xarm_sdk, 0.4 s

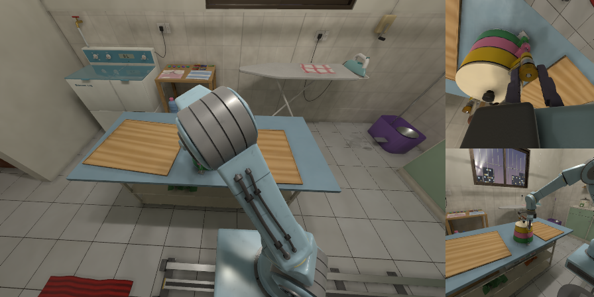R 460 310 186, 0 0 -100, -70 71 0, 27. Base. Camera 19 188 674, 67 3 -74, 4 -100 0
arm.set_servo_cartesian([460.4, 310.5, 186.0, 180.0, 0.0, -135.6])
arm.set_gripper_position(314)
base.move(0.0, 0.0, 0.0)

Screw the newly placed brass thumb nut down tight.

arm.set_servo_cartesian([460.4, 311.5, 185.0, 180.0, 0.0, -135.1])
arm.set_gripper_position(493)
base.move(0.0, -0.1, 0.0)
